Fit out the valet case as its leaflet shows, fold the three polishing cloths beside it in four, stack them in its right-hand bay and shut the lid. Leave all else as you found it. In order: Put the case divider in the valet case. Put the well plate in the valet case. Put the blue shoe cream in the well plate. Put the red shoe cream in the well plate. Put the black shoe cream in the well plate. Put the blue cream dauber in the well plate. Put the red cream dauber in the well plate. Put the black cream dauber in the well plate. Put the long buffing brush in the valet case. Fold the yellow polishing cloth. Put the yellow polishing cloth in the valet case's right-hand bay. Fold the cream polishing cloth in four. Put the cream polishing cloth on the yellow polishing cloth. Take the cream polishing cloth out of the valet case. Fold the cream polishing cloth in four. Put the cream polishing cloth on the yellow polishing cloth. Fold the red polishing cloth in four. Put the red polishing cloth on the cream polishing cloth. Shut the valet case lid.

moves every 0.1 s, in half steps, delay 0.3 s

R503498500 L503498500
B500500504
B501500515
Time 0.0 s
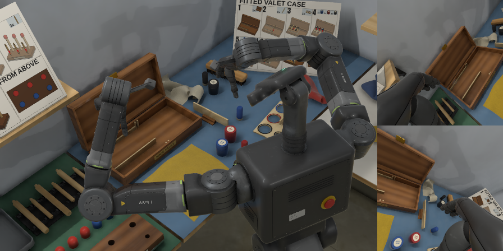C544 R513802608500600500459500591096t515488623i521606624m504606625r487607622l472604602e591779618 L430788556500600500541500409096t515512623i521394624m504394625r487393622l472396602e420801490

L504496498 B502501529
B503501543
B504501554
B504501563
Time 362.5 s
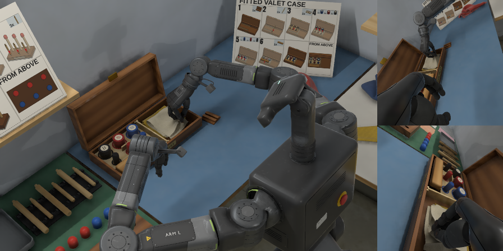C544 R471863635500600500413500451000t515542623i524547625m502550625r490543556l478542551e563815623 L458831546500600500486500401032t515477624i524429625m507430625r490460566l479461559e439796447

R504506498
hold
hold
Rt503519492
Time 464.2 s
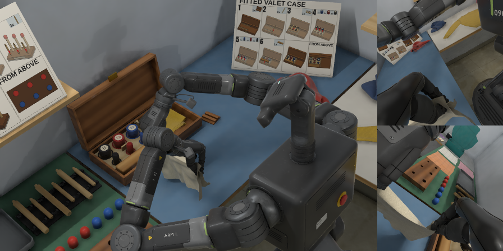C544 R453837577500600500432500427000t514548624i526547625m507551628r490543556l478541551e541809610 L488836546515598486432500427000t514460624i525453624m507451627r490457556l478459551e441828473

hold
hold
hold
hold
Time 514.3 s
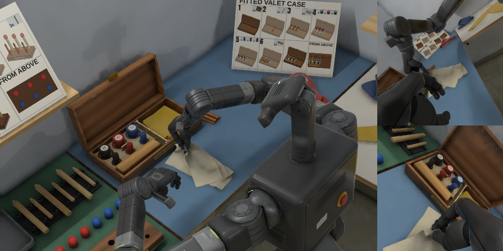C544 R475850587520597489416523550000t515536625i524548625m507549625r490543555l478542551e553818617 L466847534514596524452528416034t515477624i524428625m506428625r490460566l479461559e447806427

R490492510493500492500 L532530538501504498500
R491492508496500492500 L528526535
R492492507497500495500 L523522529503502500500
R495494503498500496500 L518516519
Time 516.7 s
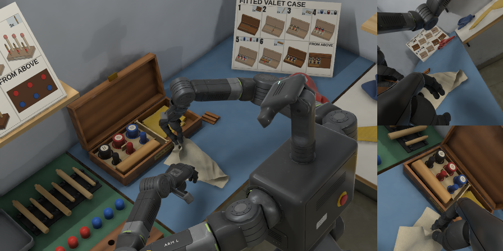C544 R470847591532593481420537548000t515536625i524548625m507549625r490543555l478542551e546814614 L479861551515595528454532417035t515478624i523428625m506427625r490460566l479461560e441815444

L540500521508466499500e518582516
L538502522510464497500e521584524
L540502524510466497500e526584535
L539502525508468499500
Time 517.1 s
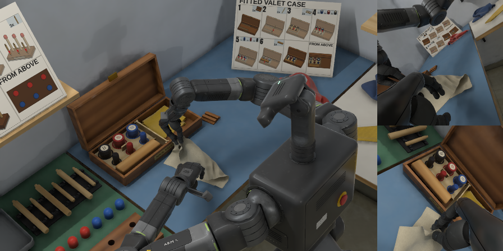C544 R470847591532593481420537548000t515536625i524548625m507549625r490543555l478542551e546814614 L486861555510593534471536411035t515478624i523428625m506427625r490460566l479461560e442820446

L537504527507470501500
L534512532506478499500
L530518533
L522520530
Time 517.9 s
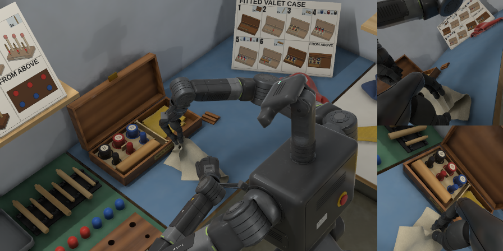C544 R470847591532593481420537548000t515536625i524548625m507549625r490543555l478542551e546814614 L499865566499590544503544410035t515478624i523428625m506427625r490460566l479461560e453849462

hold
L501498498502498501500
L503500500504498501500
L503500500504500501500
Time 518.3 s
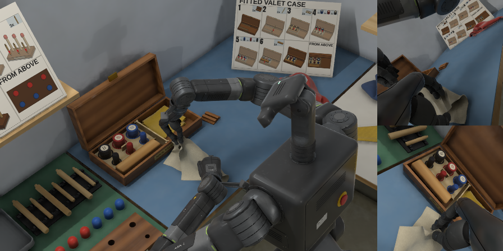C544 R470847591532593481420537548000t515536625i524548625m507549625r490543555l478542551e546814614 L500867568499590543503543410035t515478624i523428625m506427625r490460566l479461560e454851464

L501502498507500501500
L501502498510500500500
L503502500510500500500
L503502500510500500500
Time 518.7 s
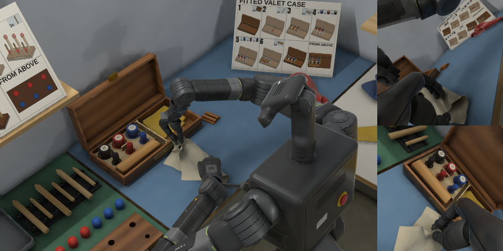C544 R470847591532593481420537548000t515536625i524548625m507549625r490543555l478542551e546814614 L500867568498589546503546411035t515478624i523428625m506427625r490460566l479461560e455852463

L503502500510500500500
L504504498512500501500
L504504498512500501500
L501504498510500500500
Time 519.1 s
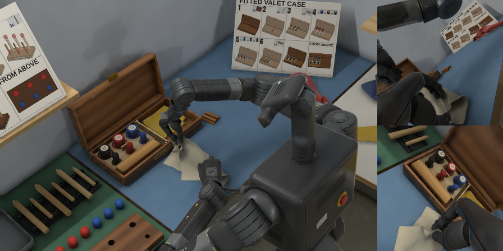C544 R470847591532593481420537548000t515536625i524548625m507549625r490543555l478542551e546814614 L500868568498585552503552415035t515478624i523428625m506427625r490460566l479461560e457854459

L502502501510500500500
L502500507509500502500
L503500512
L504500518503500500500e499502514
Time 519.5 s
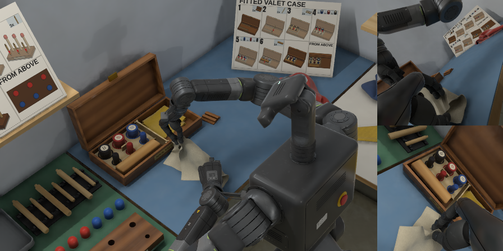C544 R470847591532593481420537548000t515536625i524548625m507549625r490543555l478542551e546814614 L500869568498581559503559419035t515478624i523428625m506427625r490460566l479461560e459856455

L504500518
L502498514
L503496510
hold
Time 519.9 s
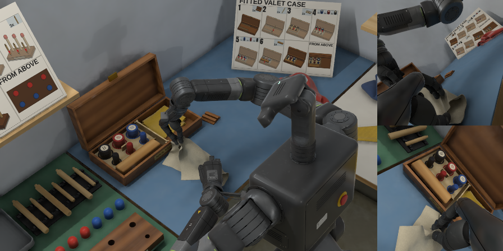C544 R470847591532593481420537548000t515536625i524548625m507549625r490543555l478542551e546814614 L500869571498579561503561421035t515478624i523428625m506427625r490460566l479461560e461858456

L502498501
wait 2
Lt500499500m500501500
L501500498497500500500t500496500i500504500m500505500
L501500498494500501500
L501498498493500499500t500496500i500504500m500505500
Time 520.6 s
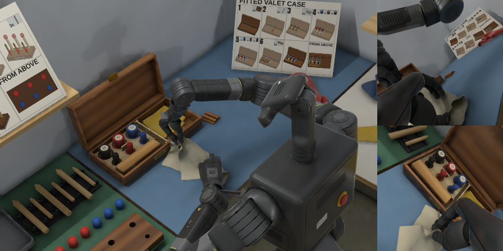C544 R470847591532593481420537548000t515536625i524548625m507549625r490543555l478542551e546814614 L500869573498579561503561421035t515478624i523428625m506427625r490460566l479461560e461858458

L503498500493500499500t500496500i500504500m500505500
L503500500492500501500i500504500m500505500
L503498500492500501500t499497500i500504500m500505500
L501498498490500500500t499496500i500504500m500505500
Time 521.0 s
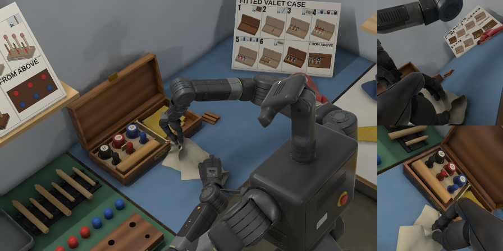C544 R470847591532593481420537548000t515536625i524548625m507549625r490543555l478542551e546814614 L500869573498581559503559419027t515474624i523432625m506432625r490460566l479461560e460857459

L503498500491500498500i500504500m500505500
L503498500493500499500t500496500i500504500m500505500
Lt500496500i500505500m500505500
L501498498497500500500t500496500i500505500m500505500
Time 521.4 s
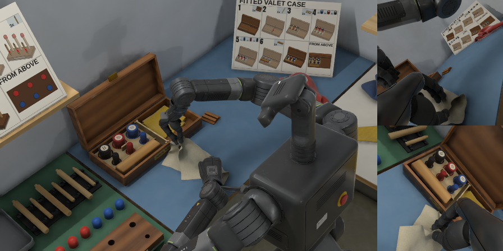C544 R470847591532593481420537548000t515536625i524548625m507549625r490543555l478542551e546814614 L500870573498584553503554416017t515470624i523437625m506439625r490460566l479461560e458855462

Lt500496500i500505500m500505500
Lt500496500i500505500m500505500
Lt500496500i500505500m500506500
Lt500496500i500505500m500506500
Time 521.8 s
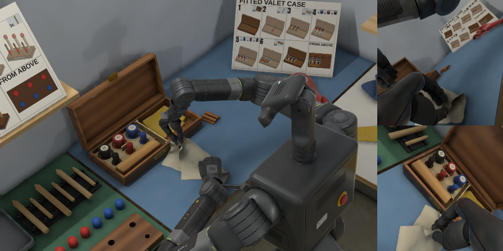C544 R470847591532593481420537548000t515536625i524548625m507549625r490543555l478542551e546814614 L500870573498586550503550414006t515465624i523442625m506445625r490460566l479461560e457854464

Lt500496500i500505499
Lt500495500i500505499
Lt500493500
Lt500493499
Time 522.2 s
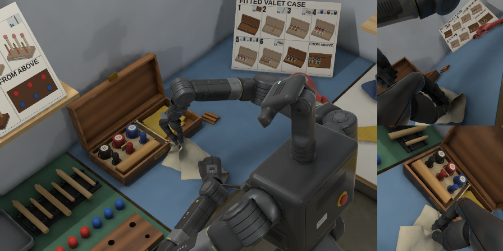C544 R470847591532593481420537548000t515536625i524548625m507549625r490543555l478542551e546814614 L500870573498586550503550414000t515461625i524448626m507451626r490460566l479461560e457854464

Li499501499m499503498
Lt501485494i498506497m499508495r500500499l500500499
Lt502475489i496511495m498513492r500500497l501500497
Lt503469485i495515494m497515491
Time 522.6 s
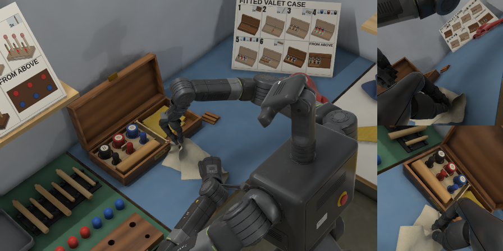C544 R470847591532593481420537548000t515536625i524548625m507549625r490543555l478542551e546814614 L500870573498586550503550414000t515460626i524451625m507451627r490460566l479461560e457854464

Li495514494m497515491r500500497l501499497
Lt503472486r500500497l501500497
Lr500500497l500500498
Lr500500497l500500498
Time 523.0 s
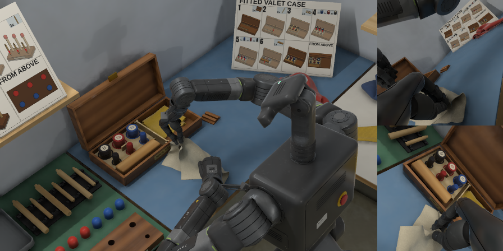C544 R470847591532593481420537548000t515536625i524548625m507549625r490543555l478542551e546814614 L500870573498586550503550414000t515456625i524451625m507452626r490460563l479461557e457854464

Lm498514491r500500497l500500498
Ll500499498
Lr500499498l500499498
hold
Ll500499499
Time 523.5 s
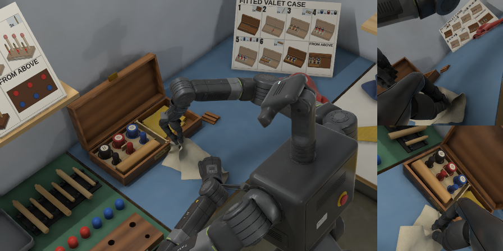C544 R470847591532593481420537548000t515536625i524548625m507549625r490543555l478542551e546814614 L500870573498586550503550414000t515456624i523451625m506453626r490460559l479461553e457854464

Lr499499499l500499499
Ll500499499
Lr500499499
Lr500498499
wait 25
R504498501 L500492497497504500500
R508498503500498503500 L495484493492510501500t502485493i499505498m500503496r500501502l500501501
R509500507 L491476488489516501500t500511500i501486502m501482502r500501503l501502505
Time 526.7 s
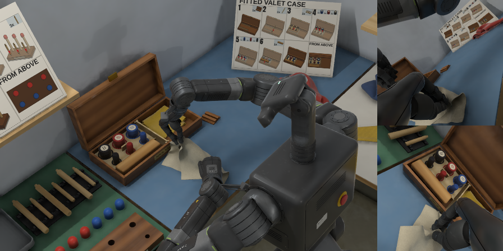C544 R470847591532593481420537548000t515536625i524548625m507549625r490543555l478542551e546814614 L500870573498586550503550414000t515456624i523451625m506453626r490457556l478458551e457854464

R513500510502498504500 L488470486486520502500t500526500i501474500m500472500r500502508l501503506
R516500512502498504500 L486464482483524502500t500526501i501477500m501476500r500501505l501501507
R519500515502498504500 L482458481480530502500t500520500i499486499m499485499l500500504
R519502515503496505500 L477464484482532504500i499492500r500500502l500500503
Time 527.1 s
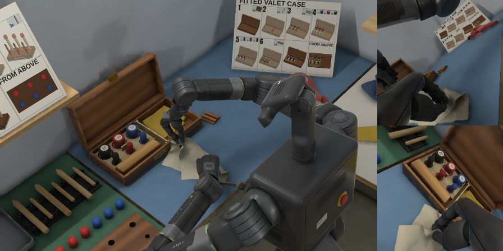C544 R471847592531593482419536547000t515536625i524548625m507549625r490543555l478542551e547814615 L499867571501589545496545411000t515459624i524445626m507443626r490458558l479460554e452849464

R519502515503496505500 L469474494485534503500i499496500l500500501
R519502515502496504500 L463482502486536504500r500500502
R520502516501496506500 L459486506489536507500r500500502e479420511
R520502516502496507500 L459488506489534507500
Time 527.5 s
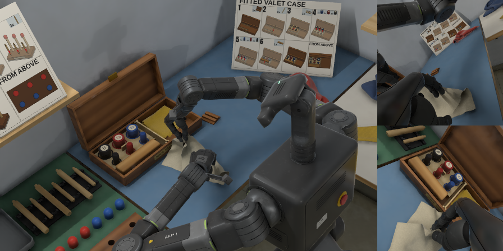C544 R474848595528595485417532546000t515536625i524548625m507549625r490543555l478542551e552815617 L495860567507594532476533409045t515484624i524424626m506423626r490459564l479461559e442831464

R519500518503498505500 L461488508489534507500r500501501
R519500515503498505500 L463488509489536507500
R519502515502496504500 L461490508489536507500
R519502515502496504500 L462490506489538507500
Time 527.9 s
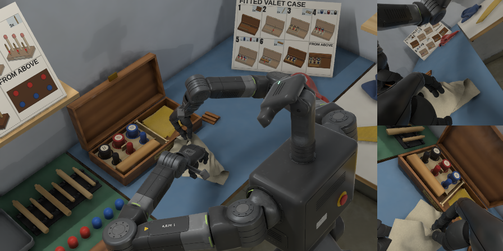C544 R477849599525596487415528544000t515536625i524548625m507549625r490543555l478542551e558817620 L486857568509597522452524416047t515485624i524423626m506422626r490459566l479461559e438815466

R519500515502496507500 L462490506489538507500
R519502515502496507500 L464490507489536507500
R520502516503496505500 L465490508491536505500
R519502515502496504500e528498509 L472496513493536505500e508492555
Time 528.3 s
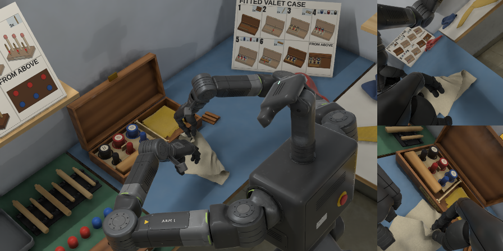C544 R481849602522597489413524543000t515536625i524548625m507549625r490543555l478542551e563818622 L478856569509599513430516430047t515485624i524423626m506422626r490460566l479461559e437812472

R519502515502498504500 L478502521495538506500
R519500515503498505500 L486506527498538506500
R519502515503496505500 L491510528499536504500
R518500516502496507500 L492512529499536504500
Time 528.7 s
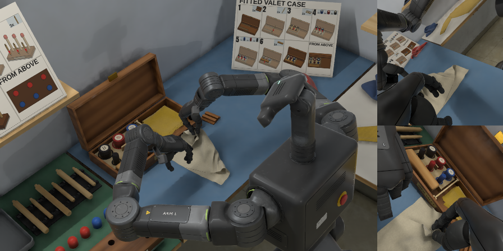C544 R484850606518598491411520540000t515536625i524548625m507549625r490543555l478542551e569819625 L470855571508600505414509450047t515485624i524423626m506422626r490460566l479461559e439812481

R519502515501496506500 L492512529499538504500
R519502515502496504500 L492510529499538504500
R519502515503496505500 L491510531501538506500
R519500515503498505500 L489512530501536506500
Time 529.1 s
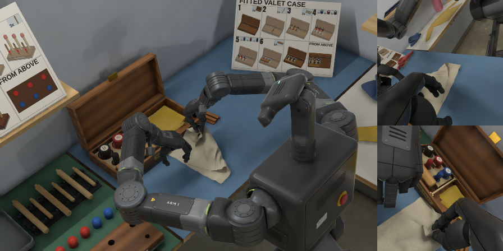C544 R488851609514599494409515539000t515536625i524548625m507549625r490543555l478542551e575820626 L468857578506600502403507475047t515485624i524423626m506422626r490460566l479461559e443812496

R517500514502498504500 L492512527499536504500
R514500511502498504500 L494508523499532504500
R513502510502498504500 L494506521499526504500
R511500506502498504500 L494504513500520503500
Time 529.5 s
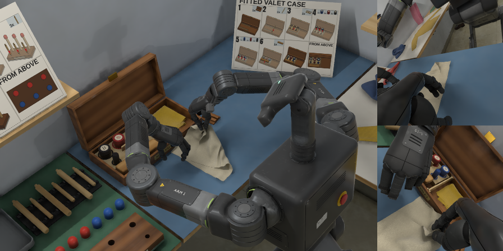C544 R491852613511599496408511537000t515536625i524548625m507549625r490543555l478542551e582821627 L466860584504600501400504502047t515485624i524423626m506422626r490460566l479461559e450812511

R508498503 L497502508500516503500
R503498500 L498500503
hold
hold
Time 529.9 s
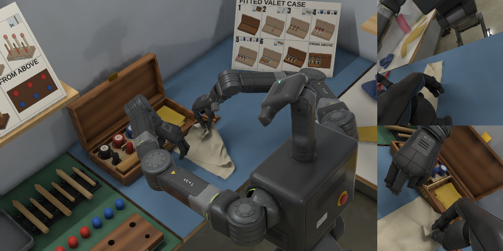C544 R494852615508600497407508536000t515536625i524548625m507549625r490543555l478542551e586821628 L464862588502600500402502520047t515485624i524423626m506422626r490460566l479461559e460810523

hold
hold
hold
hold
R498496496 L499498494
